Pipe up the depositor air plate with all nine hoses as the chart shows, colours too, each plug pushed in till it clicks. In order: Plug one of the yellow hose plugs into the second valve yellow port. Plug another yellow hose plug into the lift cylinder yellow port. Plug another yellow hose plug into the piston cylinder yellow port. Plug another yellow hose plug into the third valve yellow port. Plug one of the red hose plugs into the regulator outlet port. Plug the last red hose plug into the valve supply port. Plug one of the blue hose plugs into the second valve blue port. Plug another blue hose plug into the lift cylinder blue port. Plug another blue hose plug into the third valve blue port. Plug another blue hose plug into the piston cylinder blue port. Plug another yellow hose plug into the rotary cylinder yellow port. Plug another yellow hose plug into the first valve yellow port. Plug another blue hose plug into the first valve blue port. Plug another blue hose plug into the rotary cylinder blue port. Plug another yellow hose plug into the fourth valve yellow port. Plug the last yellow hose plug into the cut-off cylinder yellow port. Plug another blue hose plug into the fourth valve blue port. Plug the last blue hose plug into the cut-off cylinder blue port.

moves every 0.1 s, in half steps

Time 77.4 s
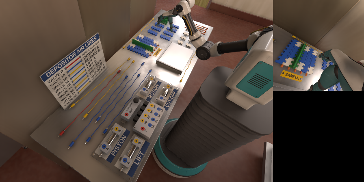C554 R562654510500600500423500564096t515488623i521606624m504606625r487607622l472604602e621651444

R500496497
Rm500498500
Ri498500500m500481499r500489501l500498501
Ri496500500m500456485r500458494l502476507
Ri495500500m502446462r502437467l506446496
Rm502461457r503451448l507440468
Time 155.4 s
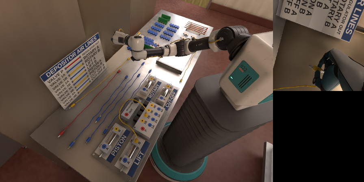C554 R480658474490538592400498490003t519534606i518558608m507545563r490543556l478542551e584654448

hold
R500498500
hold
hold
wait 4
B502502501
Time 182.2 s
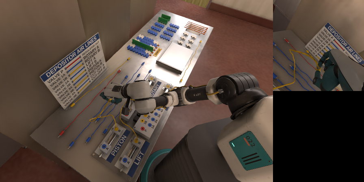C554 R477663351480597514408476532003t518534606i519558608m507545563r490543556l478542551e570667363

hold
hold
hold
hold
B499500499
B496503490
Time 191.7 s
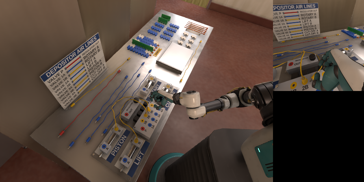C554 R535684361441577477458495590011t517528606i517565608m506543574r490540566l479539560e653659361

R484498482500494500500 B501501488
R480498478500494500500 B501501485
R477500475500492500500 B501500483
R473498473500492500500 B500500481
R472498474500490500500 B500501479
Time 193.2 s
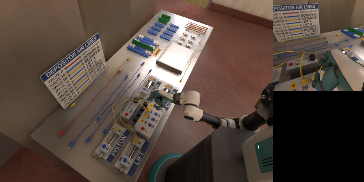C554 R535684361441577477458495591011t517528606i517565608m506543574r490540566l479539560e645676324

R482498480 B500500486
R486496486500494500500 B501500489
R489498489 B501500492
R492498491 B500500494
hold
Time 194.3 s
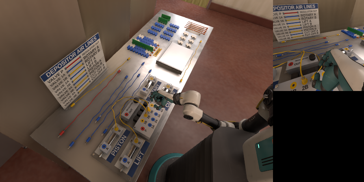C554 R535684361441577477457495590011t517528606i517565608m506543574r490540566l479539560e643677319

R483520520506464495500
R488510513509448492500
R491504508513438490500
R492502507513434490500
R492500504513434490500
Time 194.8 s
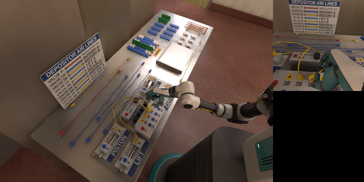C554 R533688364459583463425493566011t517528606i517565608m506543574r490540566l479539560e647671347

R490498503511432488500
R489500502511434488500
R489500502511432488500
R490502503511434488500
R489502504510436490500
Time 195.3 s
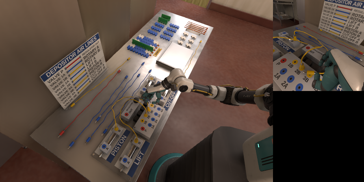C554 R532689365489589457402497518011t517528606i517565608m506543574r490540566l479539560e638662366

R487508508508450493500
R487514510505468496500
R491512508
R496504502501494498500
hold
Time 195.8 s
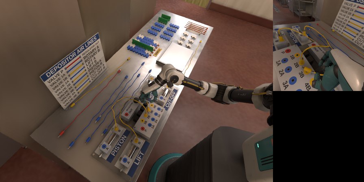C554 R530692368503591459400500493011t517528606i517565608m506543574r490540566l479539560e628662367

hold
hold
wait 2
R503496500
hold
hold
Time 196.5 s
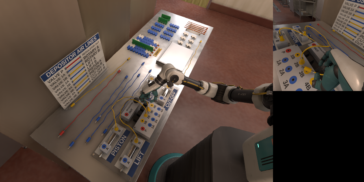C554 R530692368503591459400500492011t517528606i517565608m506543574r490540566l479539560e628662367

hold
R502506477502502501500
R504518458502504501500
R505530454
R502534467500504500500
R502532484
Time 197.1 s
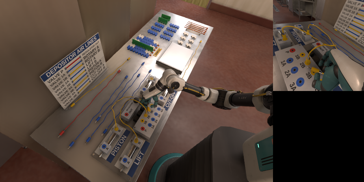C554 R531697361502591460400500495011t517528606i517565608m506543574r490540566l479539560e629666360

R500528493
R501516498
hold
hold
Rt499500501
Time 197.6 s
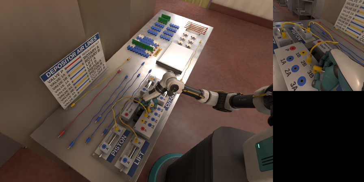C554 R531700361501591460400499495011t518528606i518565607m506543574r490540566l479539560e629668358

Rt499504501i500496501
hold
Rt500504500i501495500
Rt500503500i501495500
Ri500495500
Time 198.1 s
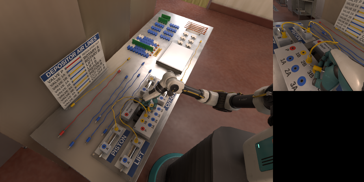C554 R531700361501592460400499495004t518532606i519560607m506543574r490540566l479539560e630668358

Rt499502501i500496501
Rt499500500i500499500
Rt500503498i501496498m500500498r500500498l500500498
Rt500507496i501493495m500500497r500500497l501500497
Ri501493496m500500497r500500497
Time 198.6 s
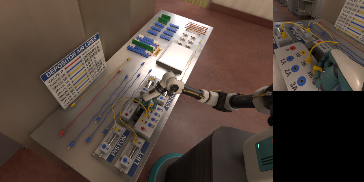C554 R531700361501591460400499495002t518534605i519558606m506543572r490540564l479539558e630668358

R500502497t500508497i501492497m500500497r500500497l501501497
R500494497m500500497r500500497
R500482497m500500497r500500497l500500498
R501460496503496502500m500500497r500500497l500500498
R501438496508492509500t500505498i501494498m500500497l500500498
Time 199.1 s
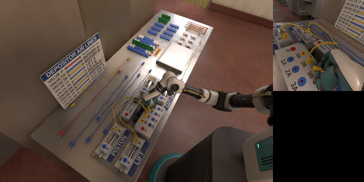C554 R531698360502592460400499495001t518534606i518558607m506543567r490540560l479540554e630667359

R502428494519480522500t500502499i500497499m500500497r500501497l500501498
R503430492530470533500l500501498
R503438492537462540500i501496498m500501498
R504446491538460543500r499502499l500501499
R503450492539458544500m500501499
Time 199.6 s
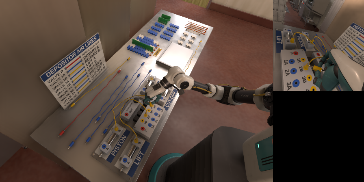C554 R531683360484597481407479469002t518534606i518558608m506544564r490541557l478541551e636662367

R503454492539460544500t501503498i501495497
R503458492539460544500t501504498i501494497
R504460491538460543500t500505497i501493496
R503460492540460543500t500506497
R502460494539460544500t500507497i501492496
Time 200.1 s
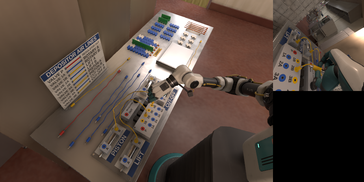C554 R531673360453588501434466433002t518534606i518558607m506545563r490543556l478542551e646651377

R500462493539460544500t501508496
R499468494538460543500t501509496i502491495
R498492493537462540500r500501499
R496518495537462540500
R496540495536464539500
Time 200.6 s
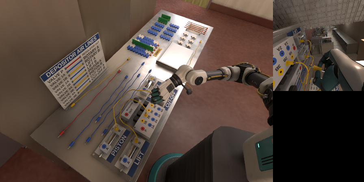C554 R530668359425566506471475408002t518534606i519557607m506545563r490543556l478542551e651638385

R498546496536464539500
R501554498534466538500
R500564500534466535500t501508497i501492496
R500566500527474528500t501509496i501491495
R498560496515484516500
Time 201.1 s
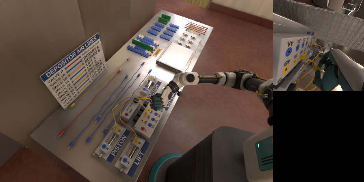C554 R530681359408540498501496400002t518534606i518557607m506545563r490543556l478542551e650647379

R498542496
Rt500506497i501493497m500501499
Rt500504499i501496499
R501498498
Rm500500501
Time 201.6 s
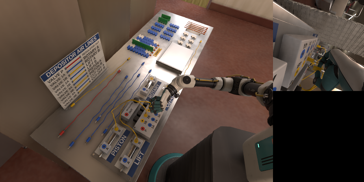C554 R529687359407538496504499400003t518534606i519558608m506546562r490543556l478542551e649652375

Ri501495497r500500501
hold
hold
R498504499495500496500
R497510500491500496500
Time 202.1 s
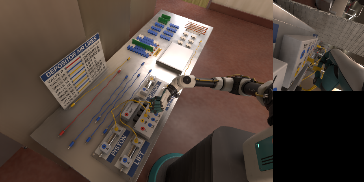C554 R530687359408538496504498400003t518534607i519558608m506545563r490543557l478542551e649652375

R497514500
R497516498
R500514497
R500512497
R500508497
